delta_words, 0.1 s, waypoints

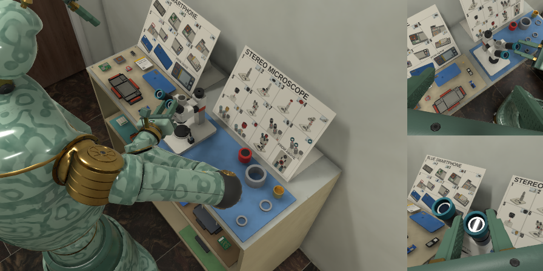R -111 890 803, 34 8 94, 88 -37 -29, 32. L -304 642 965, 61 79 4, -12 14 -98, 110. Base. Camera 1139, 0 80 61, 100 0 0

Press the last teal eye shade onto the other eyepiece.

R right 1 down 1 away 1 tipnear 1 close 10 L right 0 tipaway 0 B500500500
